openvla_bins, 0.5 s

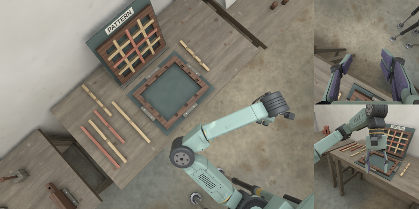R 463 40 925, 34 16 93, -35 94 -3, 65. Base. Camera 1162, 0 -20 -98

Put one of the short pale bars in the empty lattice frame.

57 111 147 117 122 58 76 128 128 128
